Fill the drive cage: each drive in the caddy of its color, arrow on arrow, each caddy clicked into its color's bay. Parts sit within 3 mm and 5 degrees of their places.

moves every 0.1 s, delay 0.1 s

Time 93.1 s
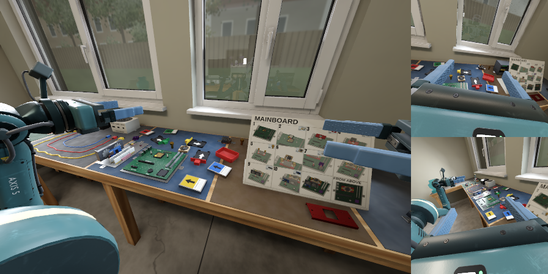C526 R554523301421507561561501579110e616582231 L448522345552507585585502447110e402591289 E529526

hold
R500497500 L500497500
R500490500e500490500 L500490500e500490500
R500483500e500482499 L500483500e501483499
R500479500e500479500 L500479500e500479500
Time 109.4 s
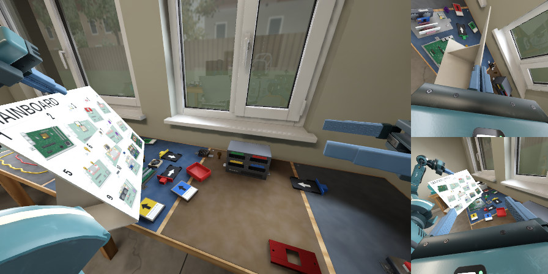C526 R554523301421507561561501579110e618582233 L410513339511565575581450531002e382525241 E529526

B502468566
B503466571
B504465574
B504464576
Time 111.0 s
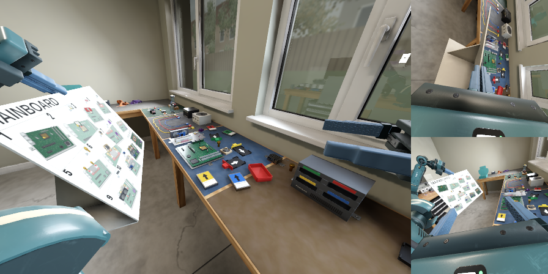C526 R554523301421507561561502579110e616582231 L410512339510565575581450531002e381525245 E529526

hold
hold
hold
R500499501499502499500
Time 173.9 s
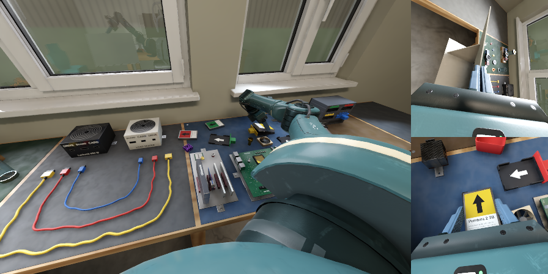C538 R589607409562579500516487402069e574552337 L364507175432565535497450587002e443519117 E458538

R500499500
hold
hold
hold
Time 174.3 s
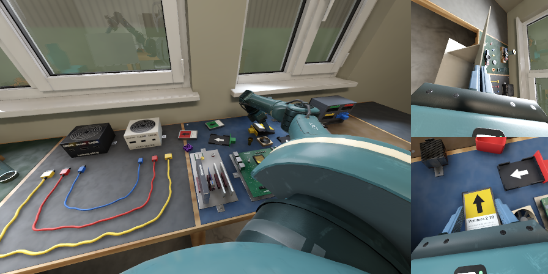C538 R589607409562579500516487402069e574552337 L364507175432565535497450587002e443519117 E458538

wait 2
R502499500
R504498500
R505499500501500497500
R503501501501500493500
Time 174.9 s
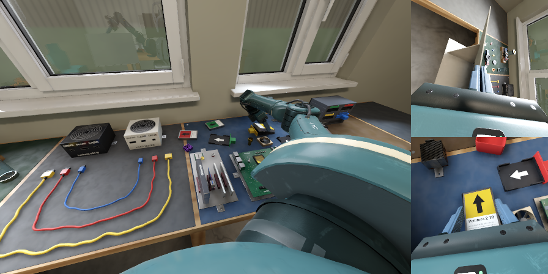C538 R590607409562578500516487402069e574552337 L364507175432565535497450587002e443519117 E458538

R501503501501499491500
R500504501501500490500
R501503500502500490500
R500502501502500491500
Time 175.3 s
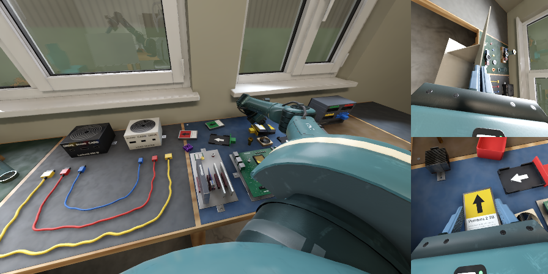C538 R590609409573569501515487402069e571555338 L364507175432565535497450587002e443519117 E458538

R500501503
R499500504
R499500503503500500500
R499501502506500501500
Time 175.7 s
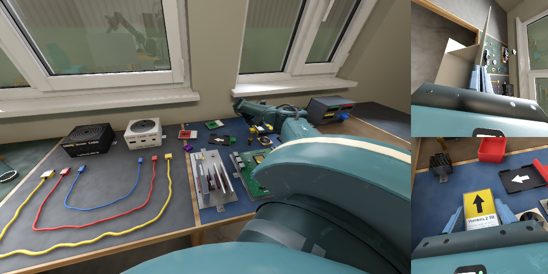C538 R590609410577564503514488402069e568556339 L364507175432565535497450587002e443519117 E458538

R500502501506500501500
R500502500506500501500
R500502500505500501500
R500502500504500501500
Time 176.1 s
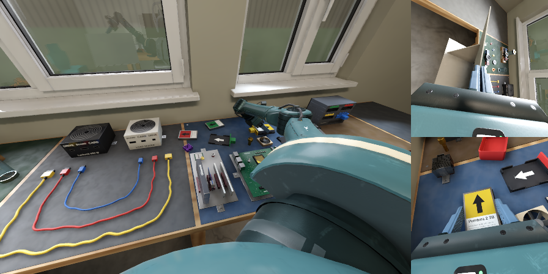C538 R590610411576565509514497401069e572555337 L364507175432565535497450587002e443519117 E458538

hold
hold
hold
R500501500500500500511
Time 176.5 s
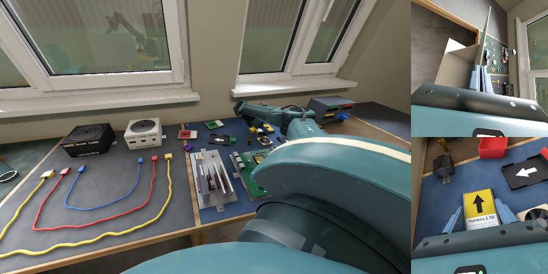C538 R590610411576564511514500401069e573555337 L364507175432565535497450587002e443519117 E458538

hold
hold
hold
R501498500
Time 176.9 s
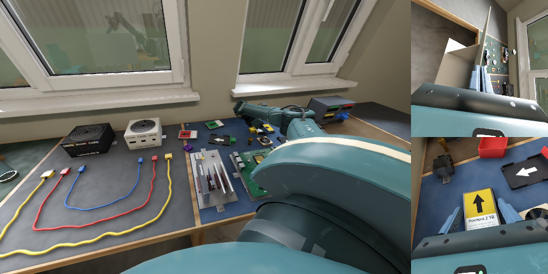C538 R590611411576564511514500401080e573555337 L364507175432565535497450587002e443520117 E458538

R501494500
R498487499
R495479499
R489476499500500499464
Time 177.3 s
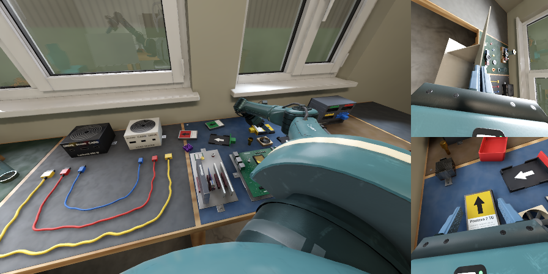C538 R589605410576565511514500401080e574553337 L364507175432565535497450587002e443519117 E458538

R482478498500500497500
R476485496501500497500
R473494496501500497500
R473502496500500497500
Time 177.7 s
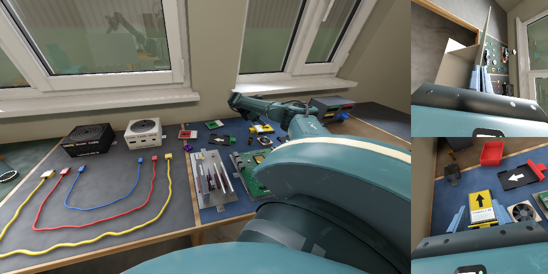C538 R579599409578561511514500401048e572552338 L364507175432565535497450587002e443519118 E458538

R476510496500500497500
R482513497500500497500
R488512498
R494508499
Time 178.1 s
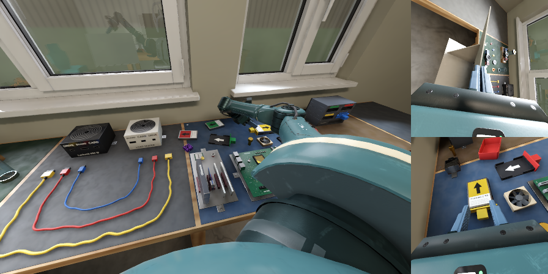C538 R571603408580558511514500401044e566556340 L364507175432565535497450587002e443519117 E458538

hold
hold
hold
R501504500500499500497
R501508501
